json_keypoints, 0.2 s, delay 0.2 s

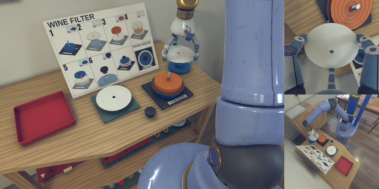R 465 -313 127, 0 1 -100, 92 40 0, 129, tips 0 -73 148, 63 36 147, -62 36 148. Base. Camera 64 228 526, 54 -46 -70, -65 -76 0
{"arm": {"points": [464.6, -314.2, 246.5, 396.5, -342.9, 126.3, 532.7, -283.6, 126.7], "thumb": [0.0, -72.5, 147.7], "index": [62.8, 36.2, 147.5], "middle": [-62.2, 35.9, 147.8]}, "base": [0.0, 0.0, 0.000]}

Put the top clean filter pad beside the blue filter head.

{"arm": {"points": [493.0, -376.2, 208.3, 432.5, -402.9, 87.8, 555.1, -349.5, 88.7], "thumb": [0.0, -63.0, 149.4], "index": [48.8, 28.0, 150.2], "middle": [-48.4, 28.6, 150.6]}, "base": [0.1, 0.1, 0.000]}
